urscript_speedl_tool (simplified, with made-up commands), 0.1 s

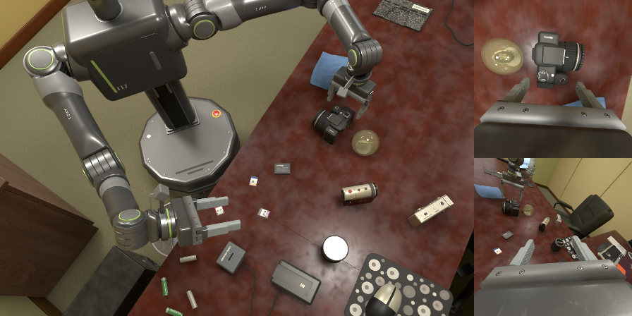R -111 729 189, 91 34 23, 39 -52 -76, 78. L 221 926 567, -9 99 -10, -75 0 66, 95. Camera 1008, -11 91 40, 99 13 0

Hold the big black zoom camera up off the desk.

right: speedl(in_tool([0.000, 0.000, 0.000, 0.00, 0.00, 0.00]), a=5)
right: rq_move(74)
left: speedl(in_tool([-0.002, 0.000, 0.113, 0.00, 0.00, 0.00]), a=5)
left: rq_move(35)
